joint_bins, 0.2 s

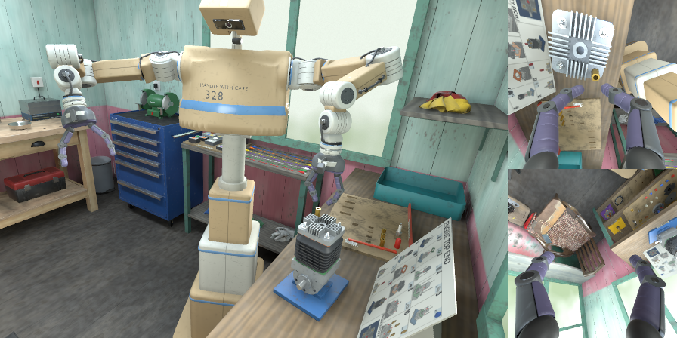R joints 62 71 -46 107 -83 3 15, 405 -373 1211, 30 34 -89, -36 91 22, 120, tips 0 -68 146, 0 68 147. L joints 107 45 -124 108 -66 5 -140, 368 332 1129, 0 0 -100, -35 -94 0, 26, tips 0 22 146, 0 -21 146. Torso joints 748. Base. Camera 1174 189 1519, -93 -8 -36, -11 99 6

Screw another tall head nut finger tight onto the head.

128 128 128 128 128 128 128 242 128 128 128 128 128 128 131 144 128 140 123 123 152 54 128 128 128 128 128 128 128 128 128 128
